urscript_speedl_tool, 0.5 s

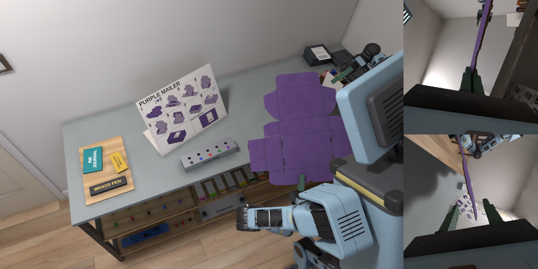R 600 932 990, -80 25 -54, 5 -87 -49, 55. L 410 1157 603, 10 -61 79, -5 79 61, 2. Base. Camera 1184, -3 81 59, 100 4 0

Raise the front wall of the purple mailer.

speedl(in_tool([-0.003, 0.000, 0.130, 0.01, 0.01, 0.01]), a=5) # right
rq_move(147) # right
speedl(in_tool([0.000, 0.000, 0.000, 0.00, 0.00, 0.00]), a=5) # left
rq_move(255) # left
set_base([0.000, 0.000, 0.000])
